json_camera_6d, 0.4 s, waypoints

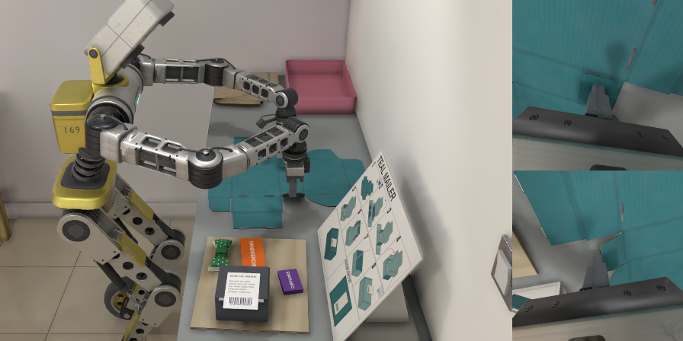R 106 63 1673, 0 83 55, -3 -55 83, 0. L 98 -38 1909, 1 93 38, -4 -38 92, 0. Base. Camera 1001, 0 -85 -53
{"right": {"position": [0.106, 0.063, 1.673], "rotation": [-1.000, 0.016, -0.023, -0.028, -0.554, 0.832], "gripper": 0.000}, "left": {"position": [0.098, -0.038, 1.909], "rotation": [-0.999, 0.025, -0.031, -0.039, -0.378, 0.925], "gripper": 0.000}, "base": [0.000, 0.000, 0.000]}

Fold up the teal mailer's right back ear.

{"right": {"position": [0.104, 0.031, 1.732], "rotation": [-0.999, 0.017, -0.033, -0.035, -0.747, 0.664], "gripper": 0.000}, "left": {"position": [0.098, -0.030, 1.912], "rotation": [-0.999, 0.019, -0.032, -0.036, -0.372, 0.927], "gripper": 0.000}, "base": [0.000, 0.000, 0.000]}
